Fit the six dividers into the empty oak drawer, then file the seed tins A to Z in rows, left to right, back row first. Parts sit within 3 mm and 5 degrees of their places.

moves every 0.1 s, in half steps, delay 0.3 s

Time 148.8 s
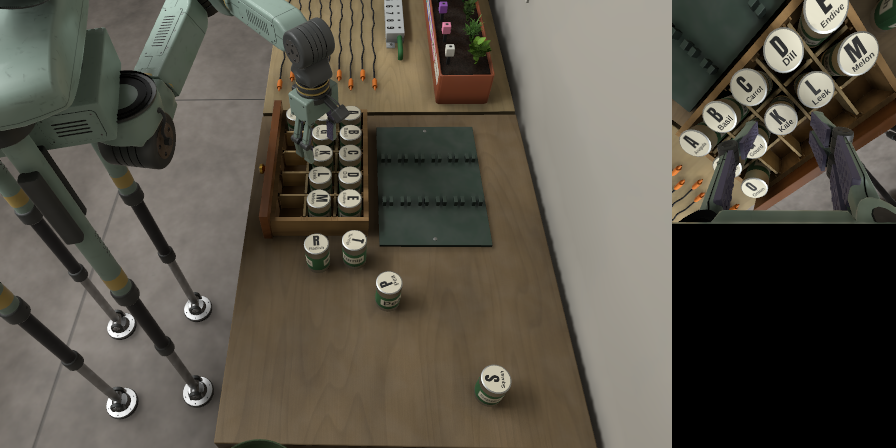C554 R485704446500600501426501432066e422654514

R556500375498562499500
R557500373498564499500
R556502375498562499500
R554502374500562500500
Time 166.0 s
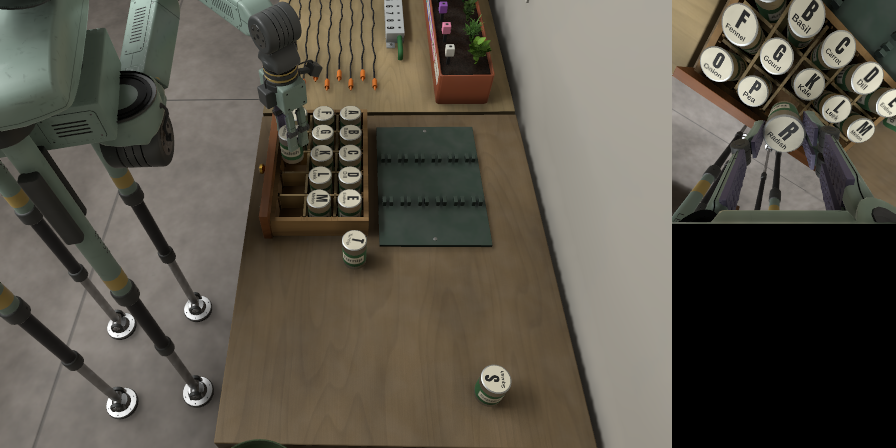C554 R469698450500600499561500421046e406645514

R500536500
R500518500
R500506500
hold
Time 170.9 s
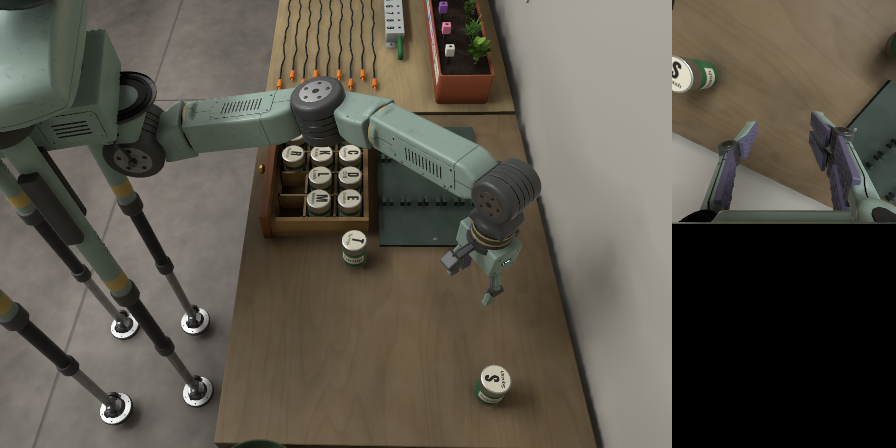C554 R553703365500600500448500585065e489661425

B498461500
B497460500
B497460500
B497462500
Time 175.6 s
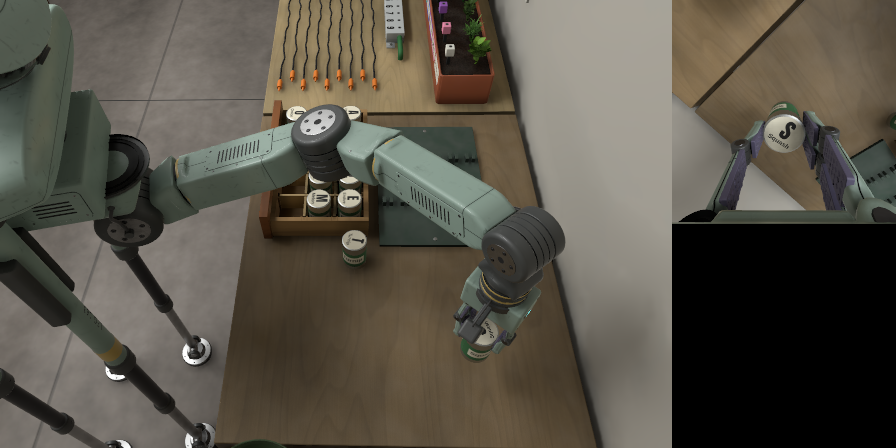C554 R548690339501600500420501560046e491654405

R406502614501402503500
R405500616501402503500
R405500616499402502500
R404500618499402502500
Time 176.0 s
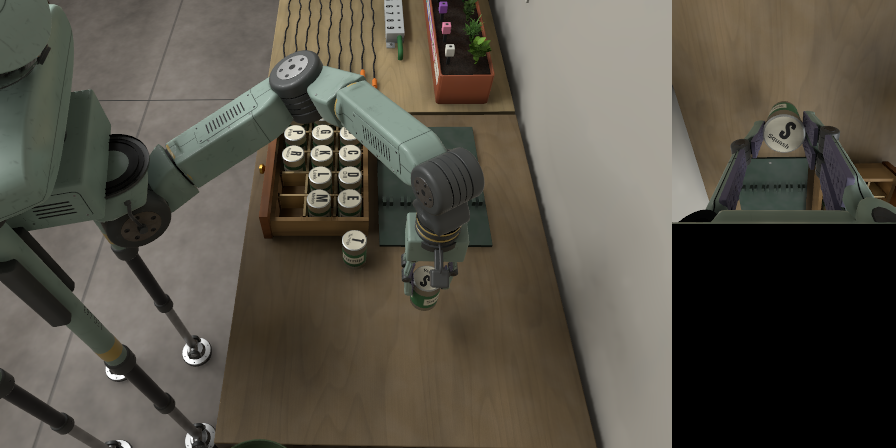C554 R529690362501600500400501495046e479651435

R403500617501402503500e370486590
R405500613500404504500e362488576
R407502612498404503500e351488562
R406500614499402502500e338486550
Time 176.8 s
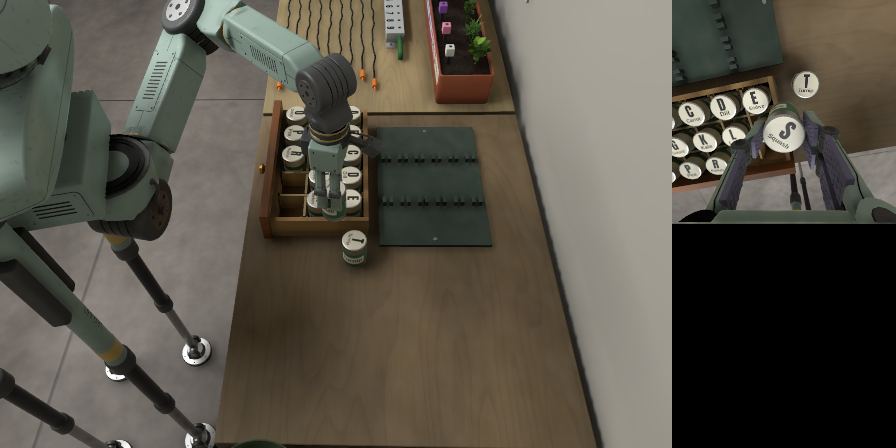C554 R490690410500600499487499401046e425645472

R451506559502448501500
R474508531502472501500
R492510514
R498508503
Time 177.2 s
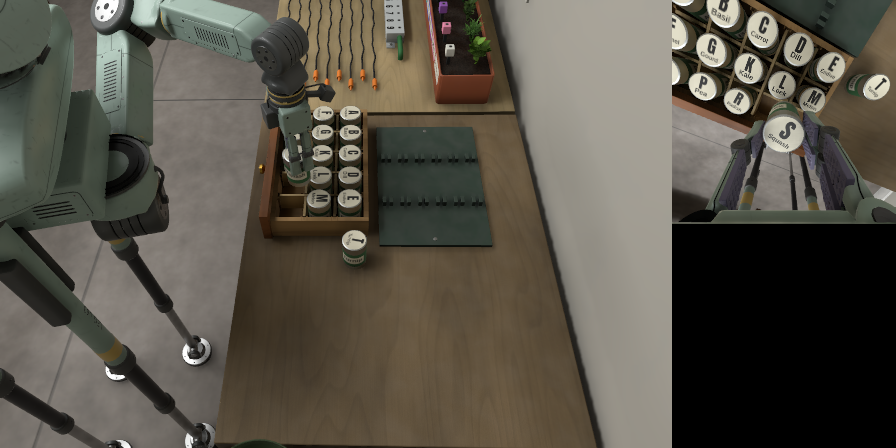C554 R473690430500600499547499412046e394644473

R500504500500500500500
hold
hold
hold
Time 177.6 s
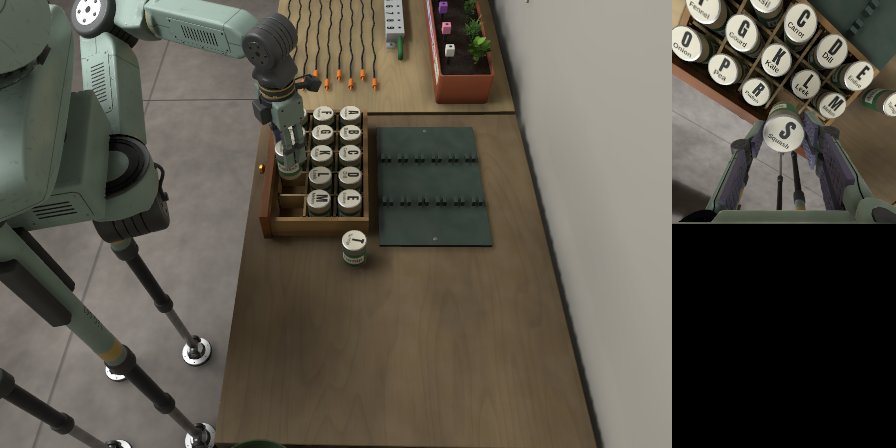C554 R469692435500600500558500418046e388645472

R500504500
R500512500
R501528498
R501544498
R498558499501500498500
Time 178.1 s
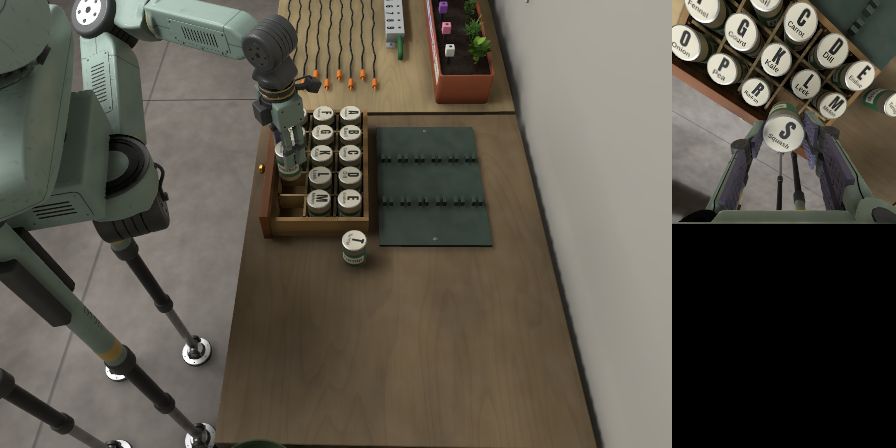C554 R469693434500600500558500418046e388645472

R500562500
R500560500
R500552500
R498536499
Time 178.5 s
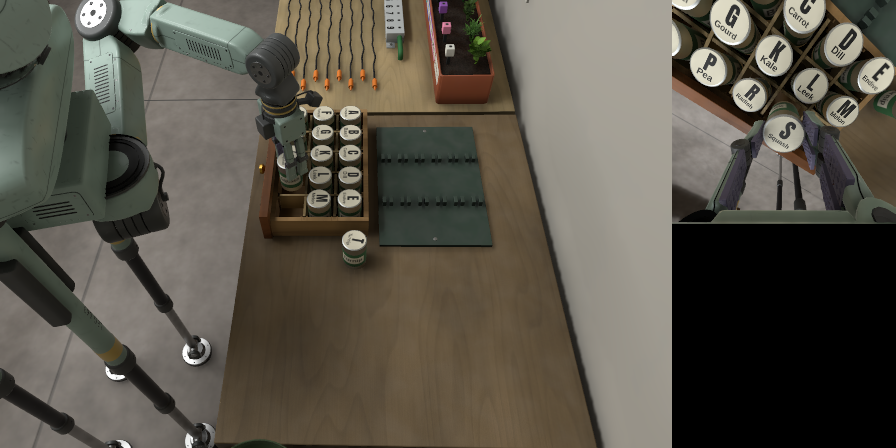C554 R469703434500600500558500418046e388648473

R500518500
R500506500
hold
hold
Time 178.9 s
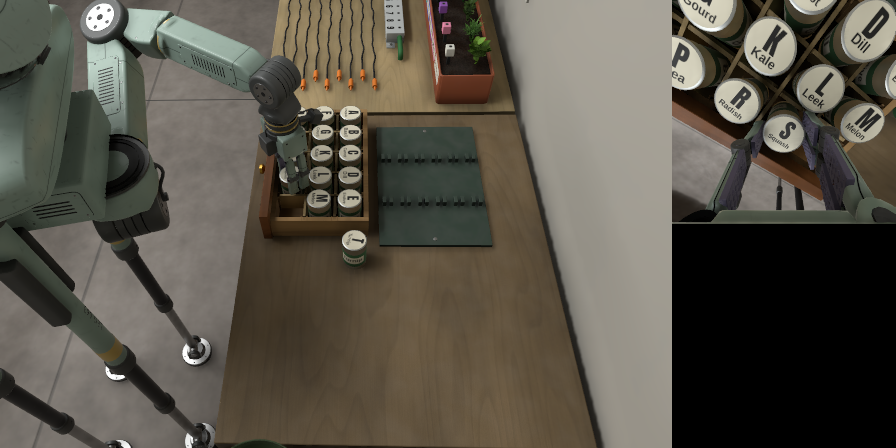C554 R469712434501600500558500418046e388652475

R500500500
hold
hold
hold
R500500500500500500510
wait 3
R500498500
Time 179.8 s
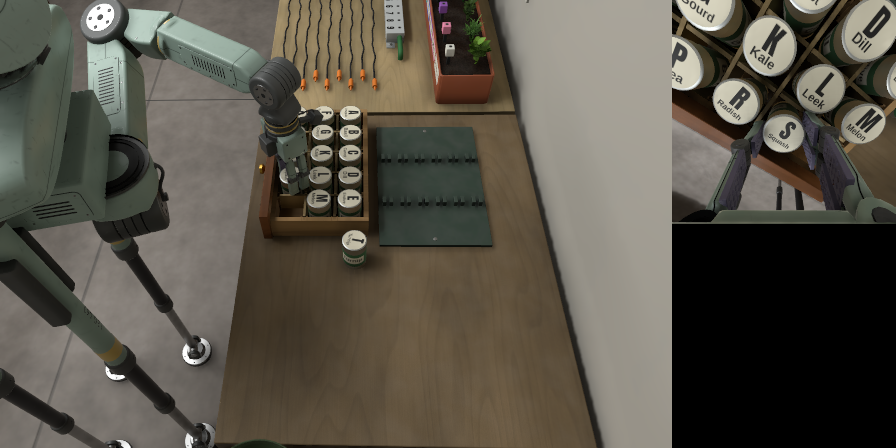C554 R469713434501600501558500418047e388652475

R499490502
R500478500
R503460495500502500500
R516456481500504500500
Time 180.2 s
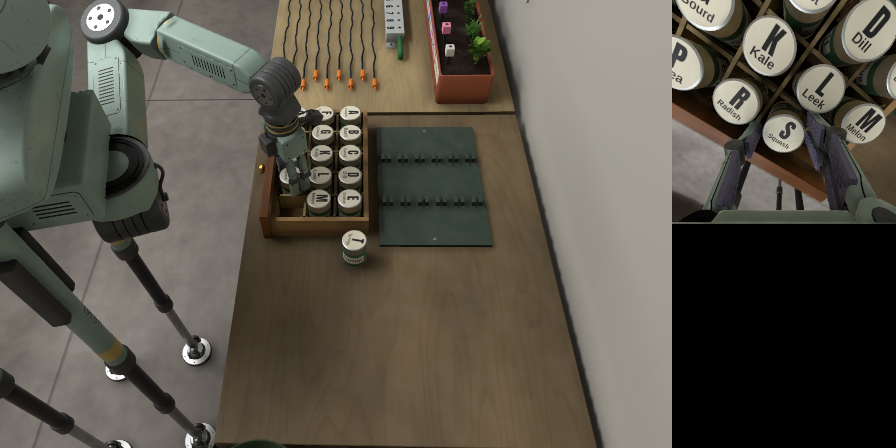C554 R469713434501600501558500418057e388652475

R535468458499506502500
R556486433499510502509e603490508
R575494410500516500500e642506508
R585500397500518500500e656500493
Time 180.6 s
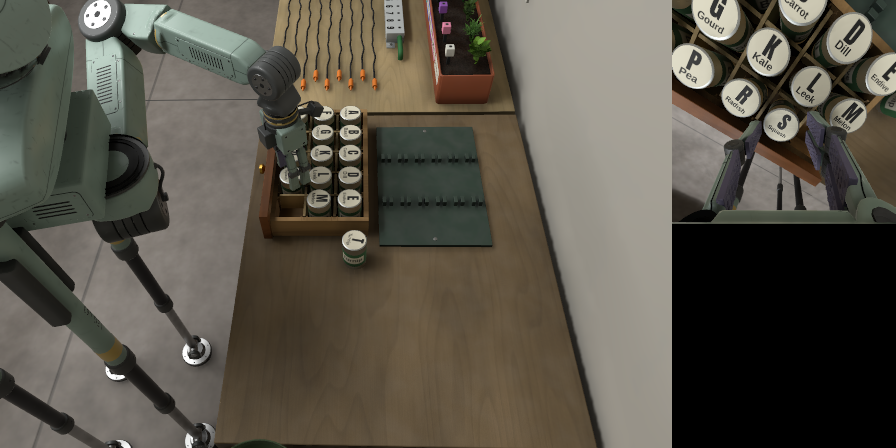C554 R470706433501600501557500418057e390649474

R587500393500518500500e655492474
R583500396498516499500e652516467
R572502410498514499500e628520465
R558506430498512499500
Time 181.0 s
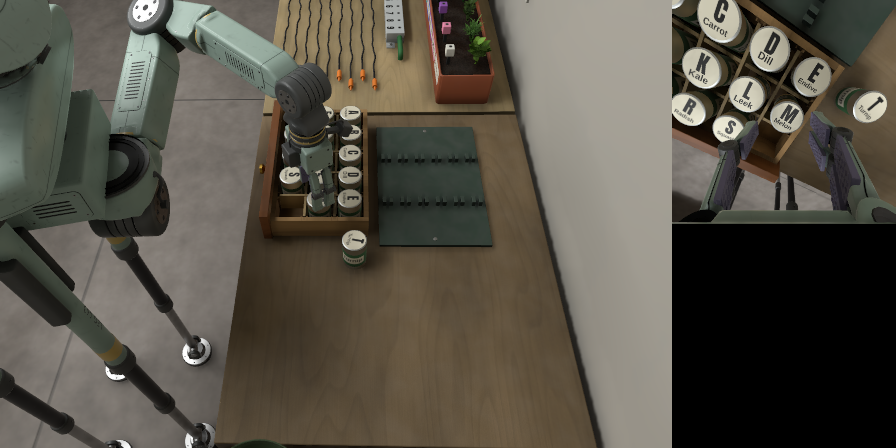C554 R485704416500600500548500412066e416647474

R536510456
R517514480498504499500
R507512497
R502508501
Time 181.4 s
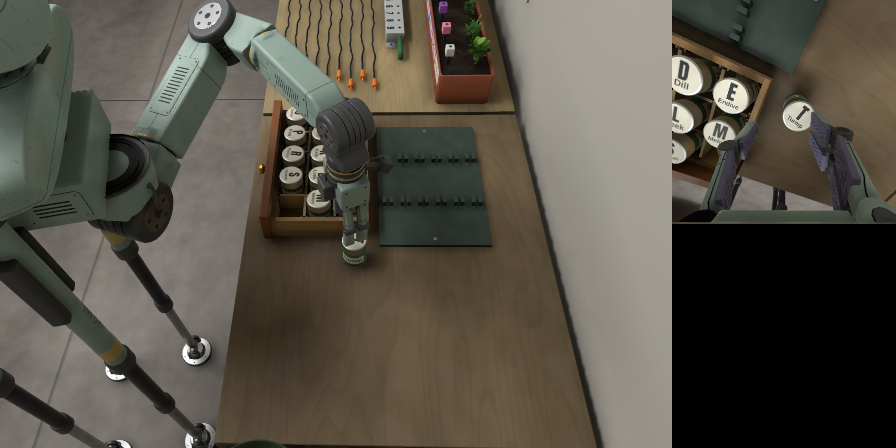C554 R500704397499600500539501408066e443649467

hold
hold
hold
R500502500
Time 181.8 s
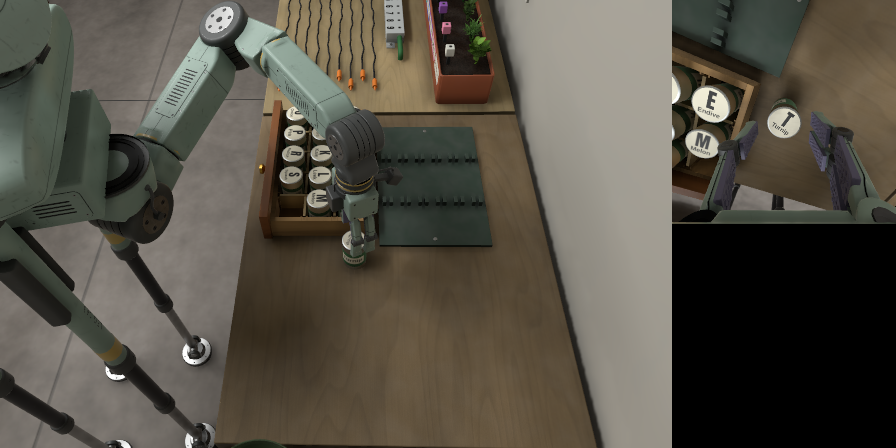C554 R502706394499600500537500407066e447650465

R500506500501498498500
R500518500
R500526500
R500532500
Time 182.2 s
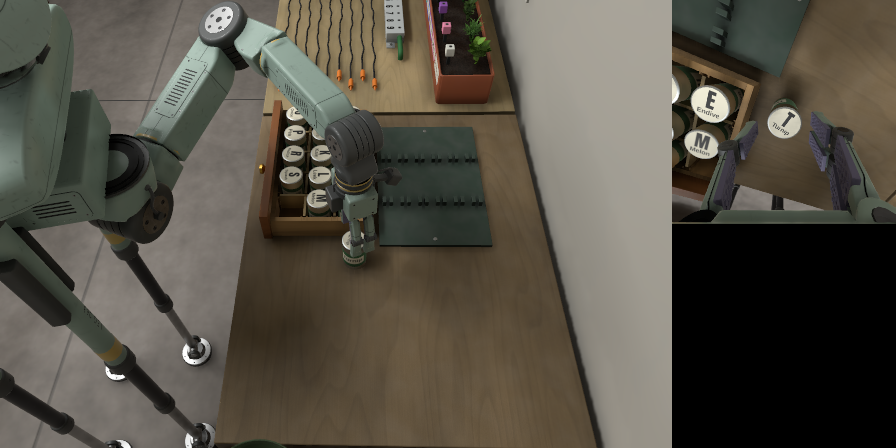C554 R502707394499600500537500407066e446650466

R500530500500500500478
R500522500
R500512500
hold
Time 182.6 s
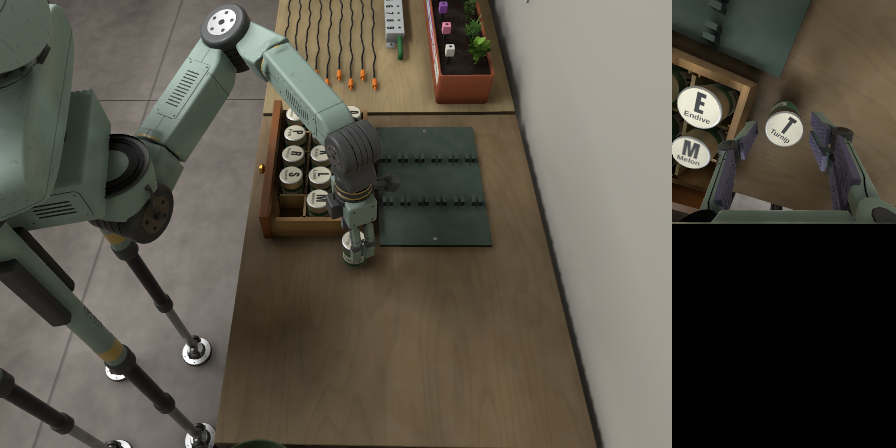C554 R502712394500600500538500407066e447651466

hold
hold
hold
R500500500500500500496
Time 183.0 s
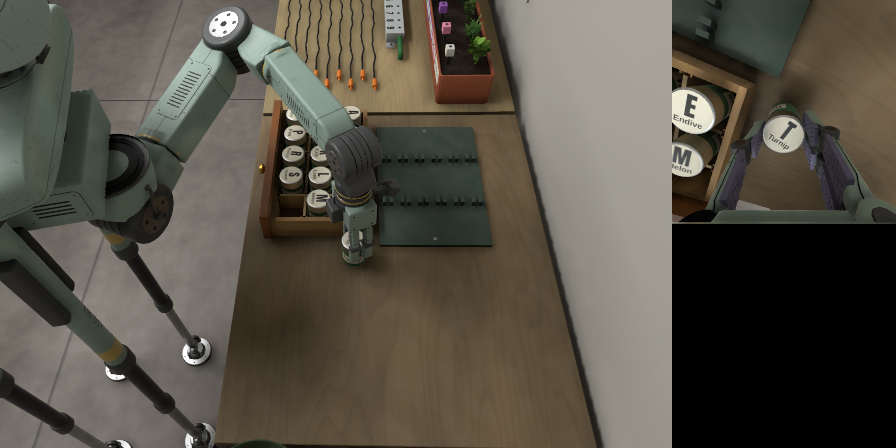C554 R502714394500600500538500407047e447652466

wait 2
R500490500
R500474500
R500442500
R497414501
R487402511500498500500
R471412522500494500500
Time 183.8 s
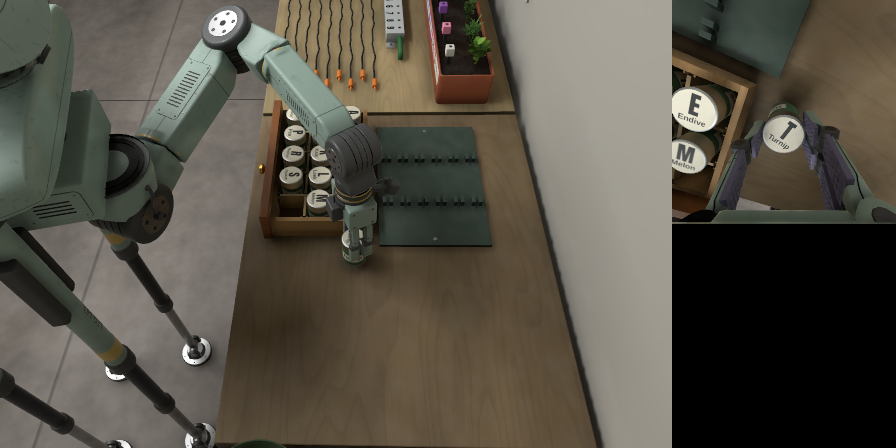C554 R502713394500600500538500407046e447651466

R444442543500490500500
R419472561499486502500e405508539
R403492573499484502500e385524545
R396498577501482503500e373530541
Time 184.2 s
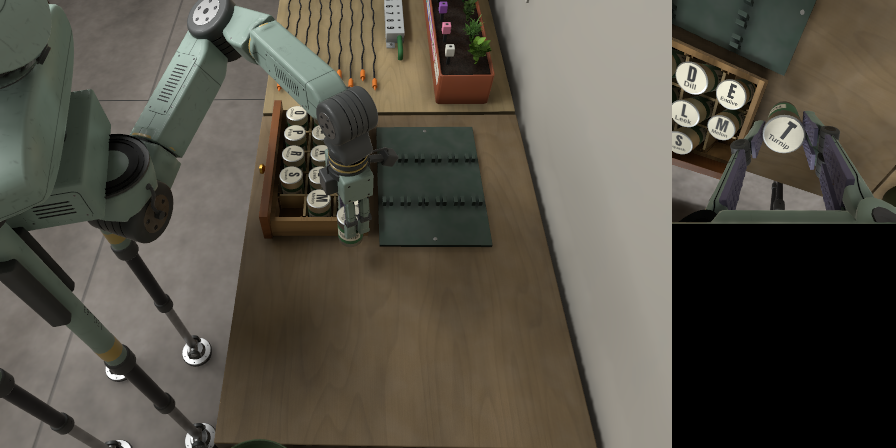C554 R499694396501600500540500408046e441644466

R405502569501484503500
R424504557501486503500
R451508536501492503500
R474512520501496503500
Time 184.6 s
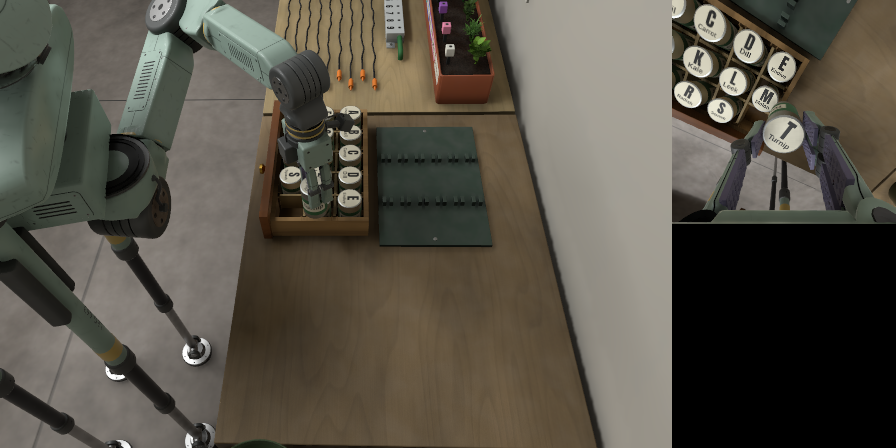C554 R480690410501600500549499413046e418647474

R491510507
R499508502
R500504500
hold
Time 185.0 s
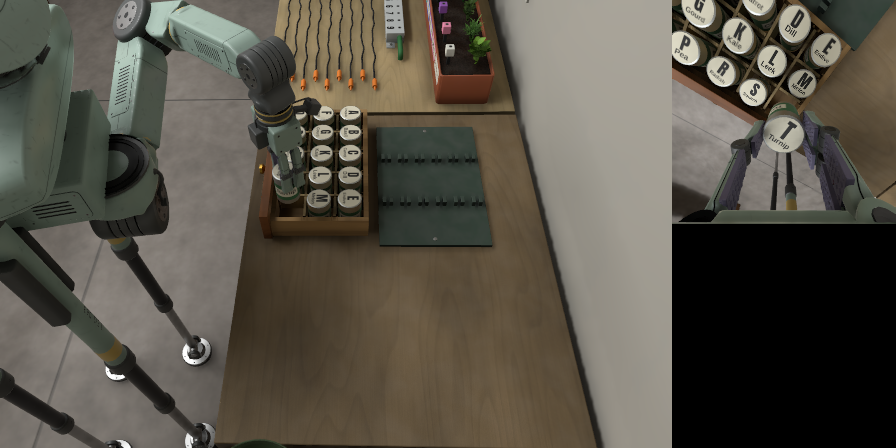C554 R469691419500600500555500417046e403652477

hold
R500504500
R498512499499500497500
R498528499
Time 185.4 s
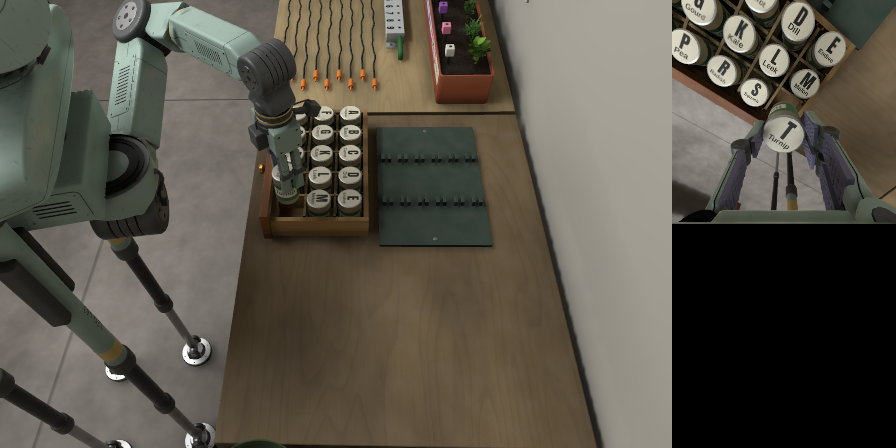C554 R469692419500600500555500417046e403652477

R500544500
R502558501
R500564500
R498560499
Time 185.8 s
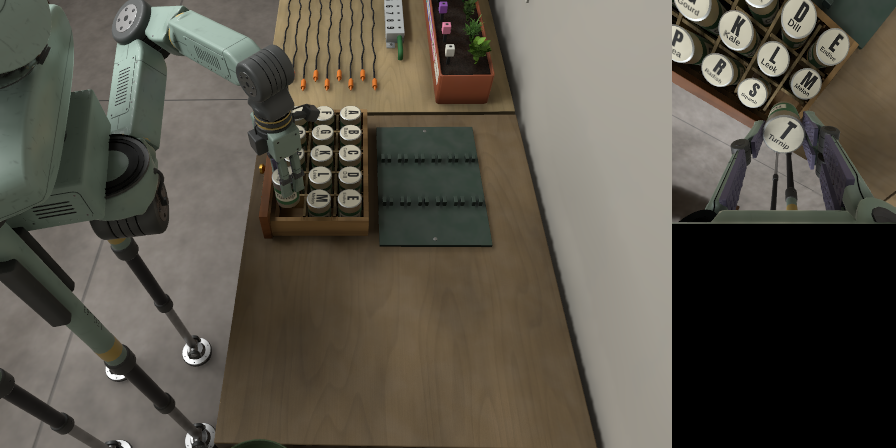C554 R469696419501600500555499417046e402654477

R500552500
R500534500
R500518500
hold
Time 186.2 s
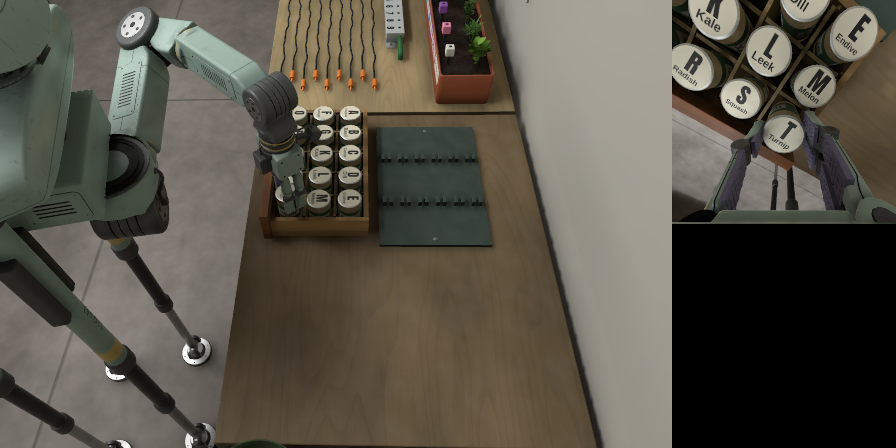C554 R469709419501600500555499417046e402659479

hold
R500502500500498500510
hold
R500502500500500500500
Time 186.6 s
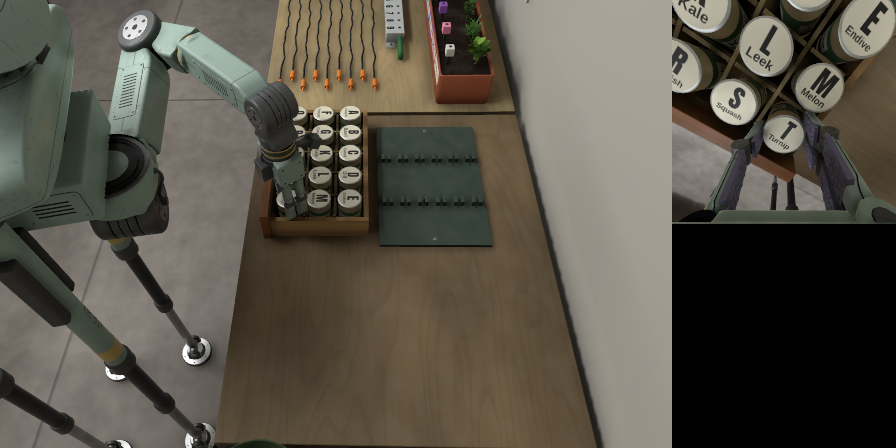C554 R469713419501600500555499417046e401661479

hold
R500498500
R500488500
R502470501500500500533
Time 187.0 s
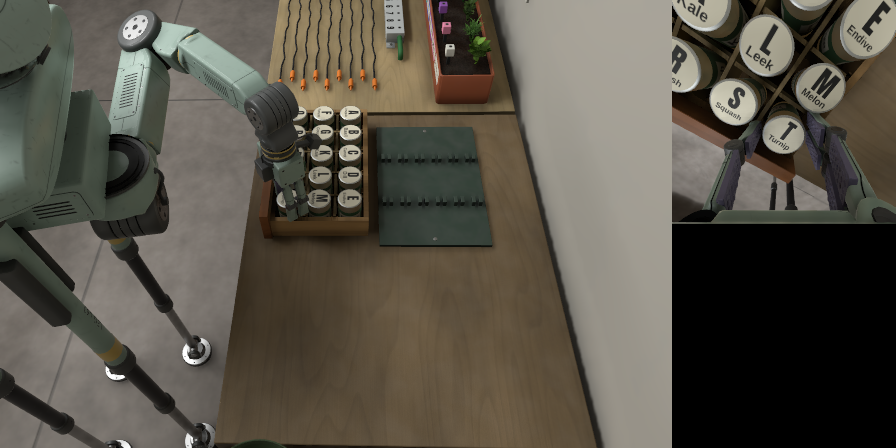C554 R469713419501600500556499417057e401661479

R507434504
R516400508
R538380518e533446484
R556380524501500503500e547446484
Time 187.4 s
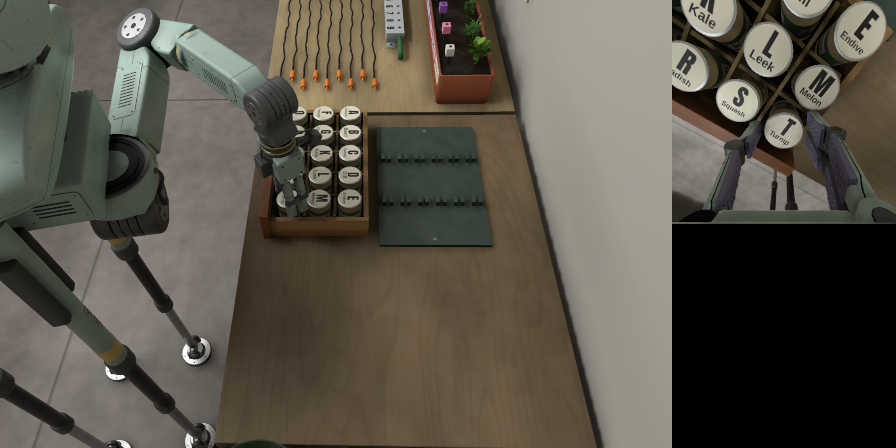C554 R469709419501600500556499417058e401660479

R552408522
R532446512
R515476506
R505492503
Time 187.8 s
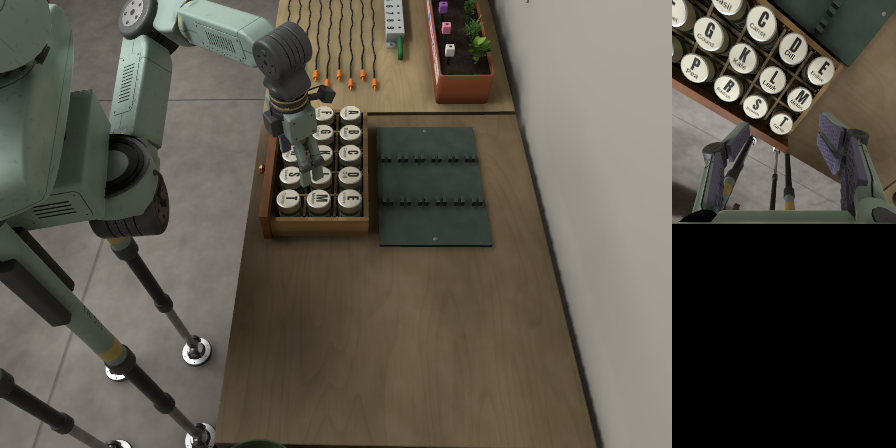C554 R477685423500600500556500417089e407650476

hold
hold
hold
R497502510500500500460
R491502523500502500460
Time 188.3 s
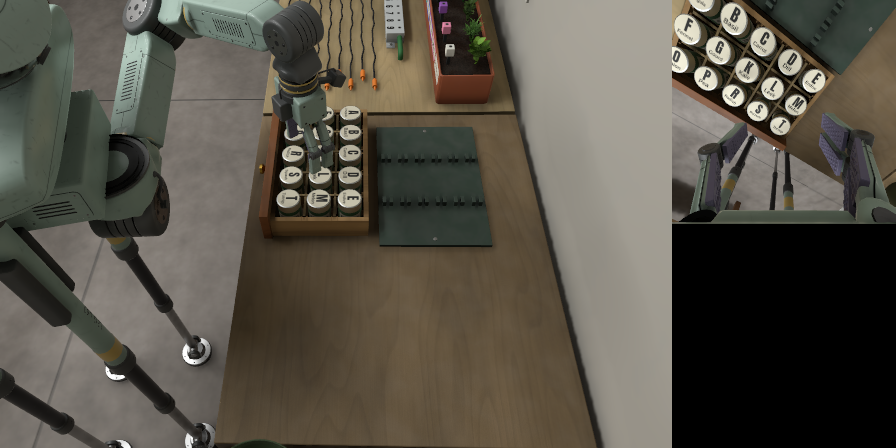C554 R480680424500600500556500417090e410646474

R479502550500504500460e451508504
R468506577500506500460e423506501
R459524596500508500460e401506494
R460546598500508500460e407520496
R469566575e427518494
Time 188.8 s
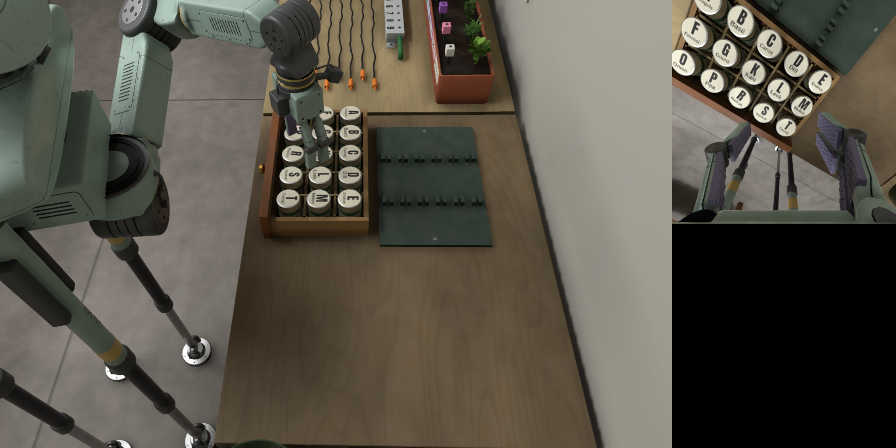C554 R478681429500600500554500416078e406648475

R481578547502504501500e448512494
R490578520e473514498
R497570505
R500548500
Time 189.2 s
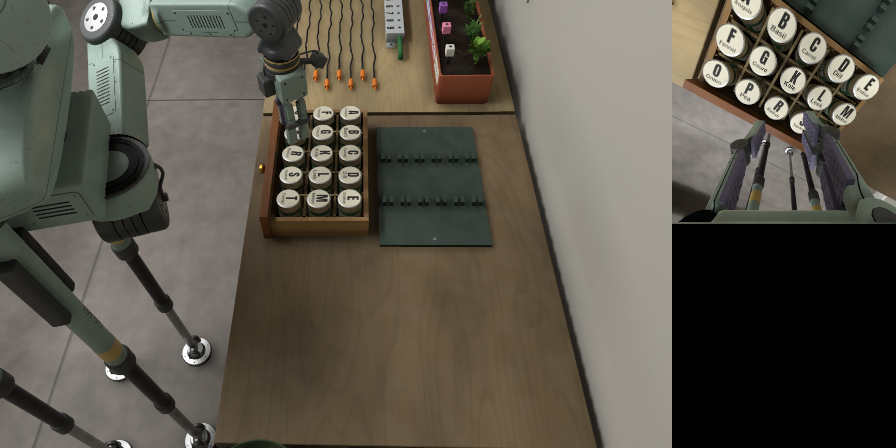C554 R471689448500600499550499414043e387651474

R500526500
R500508500
hold
hold
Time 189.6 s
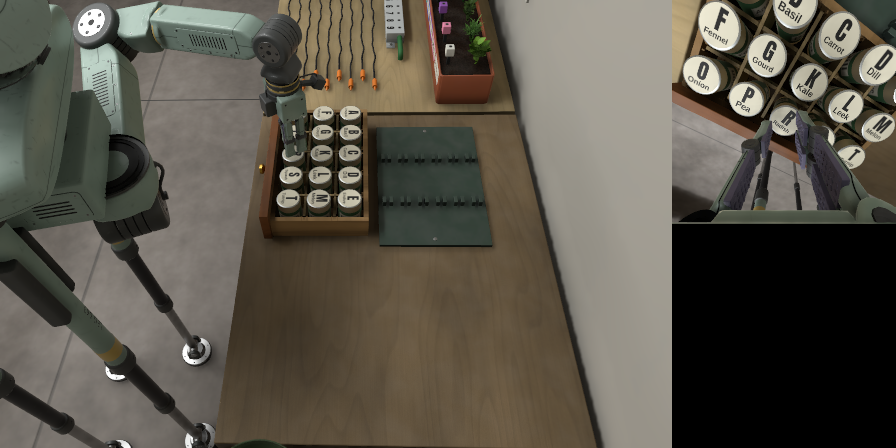C554 R469704450499600500549500413030e384655475

R501500498
R501502498
R501508498498498499500
R501510498
R500512500
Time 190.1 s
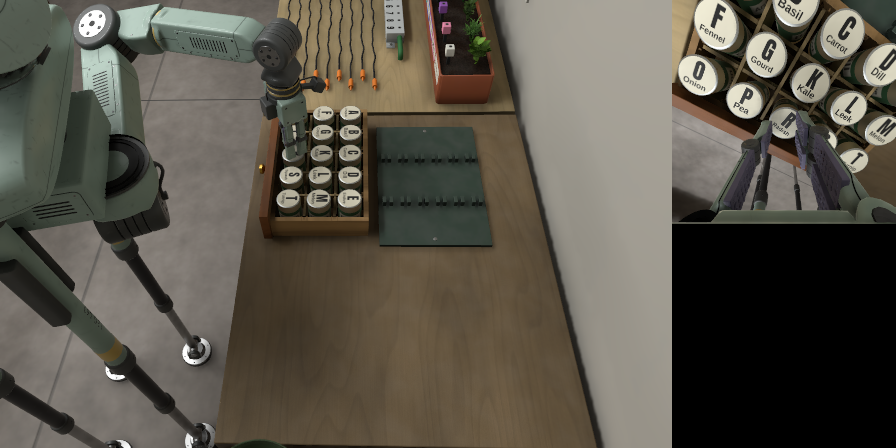C554 R469705450500600500549500413030e384655475

R500510500
R500508500
R500504500
hold
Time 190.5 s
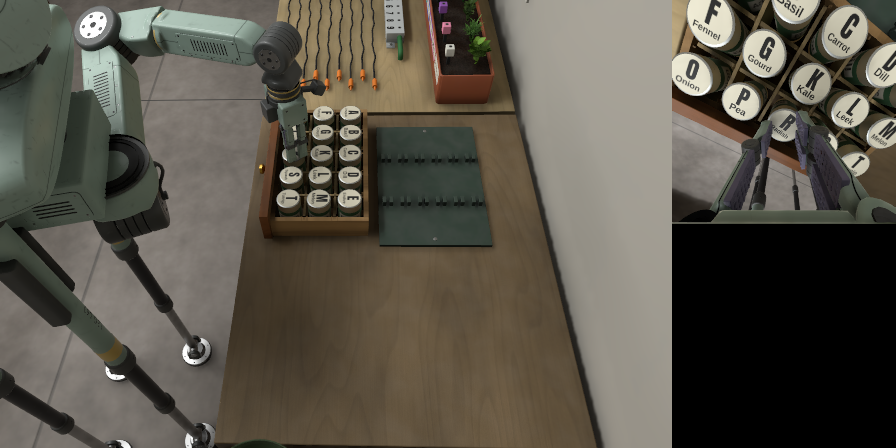C554 R470707450500600500550500413030e383656475

hold
R500504500
hold
R500504500500494500500
R499504502500488500500
R499504502500482500500
R499504502500482500500
R497504501500486500500
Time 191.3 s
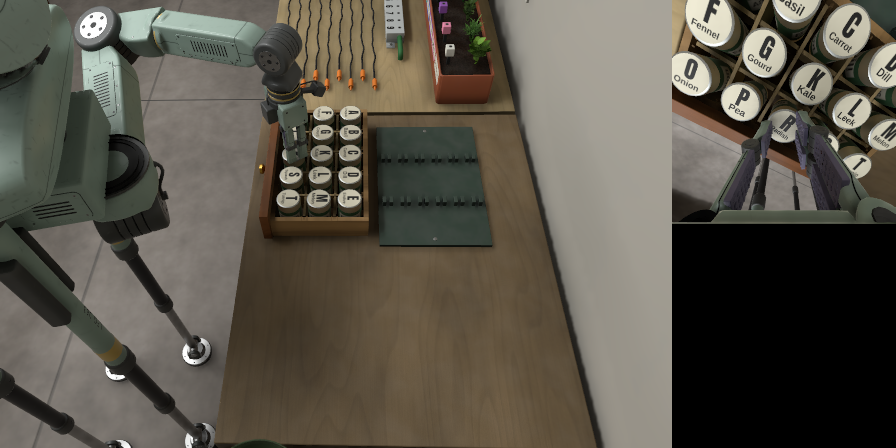C554 R470707450500600500551500414030e383656475

R498504499500490500500
hold
R500504500
hold
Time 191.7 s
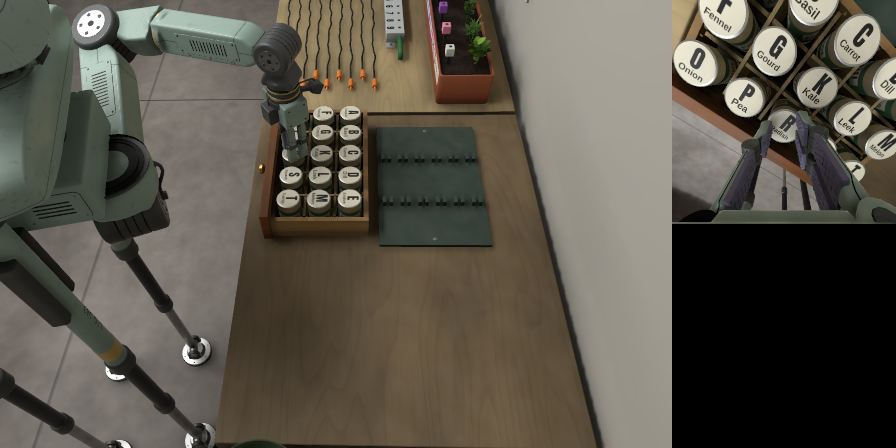C554 R469707450500600500560500420030e383655474

hold
R500492500500500500540
R500472500500500500540
R500430500500500500540
R500396500500500500540
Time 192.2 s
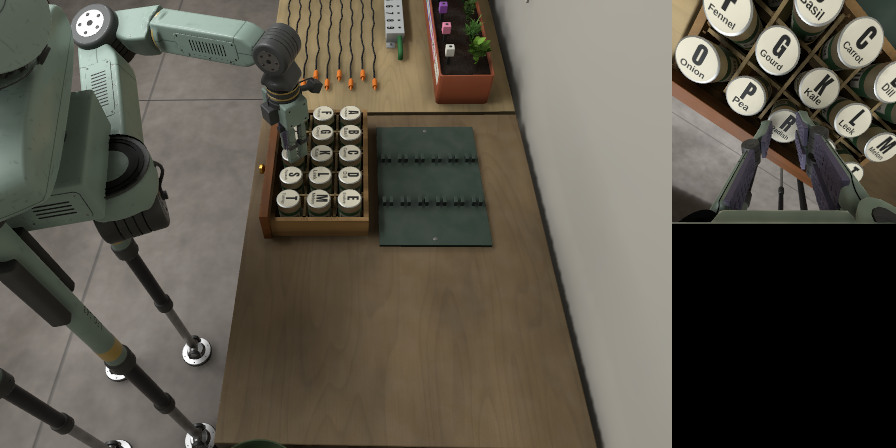C554 R469707450500600500562500422030e382655474

R500388500500500500540
R501400498500500500540
R501440498
R500472500
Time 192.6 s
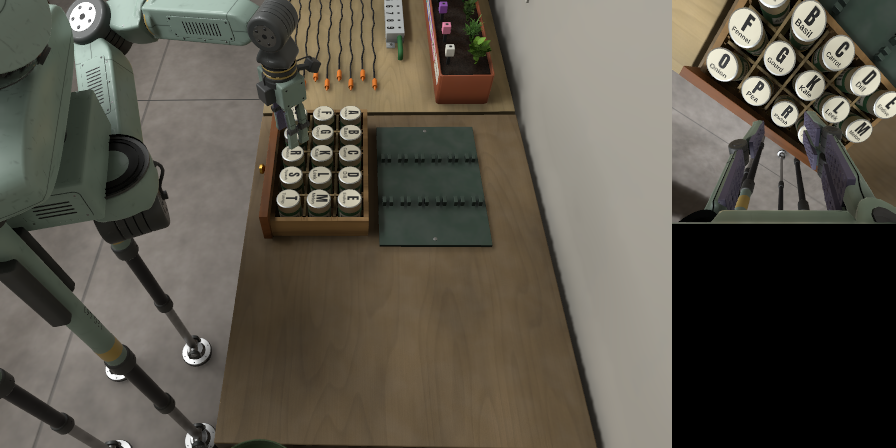C554 R469695450500600500562500422050e383649472

R500494500499500502500
R500500500
hold
hold
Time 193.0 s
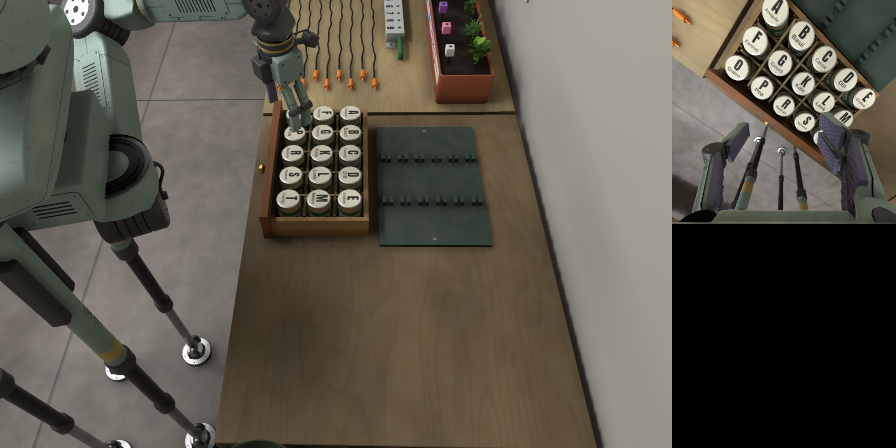C554 R469680450501600500562500422089e384643470

hold
hold
hold
hold
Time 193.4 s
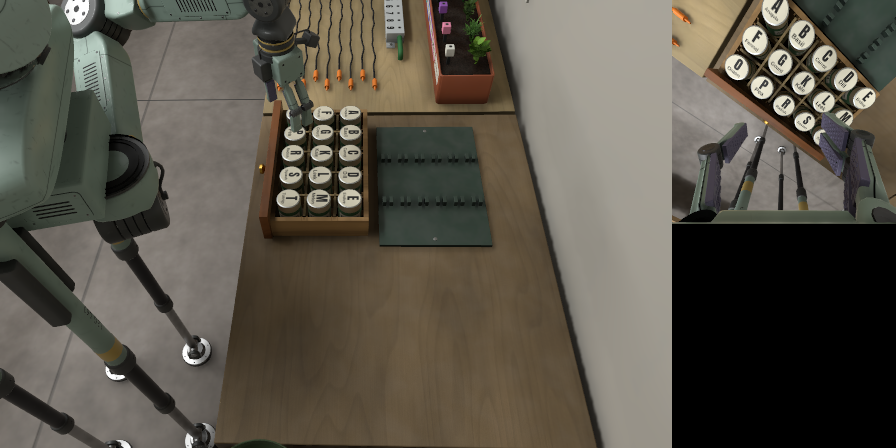C554 R469680450500600500562500422090e384642470

hold
hold
hold
hold
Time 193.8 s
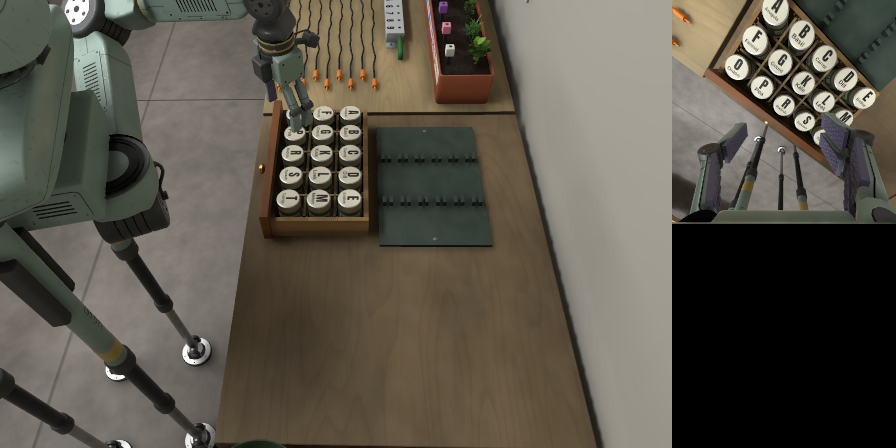C554 R469680450500600500562500422090e384642470

done
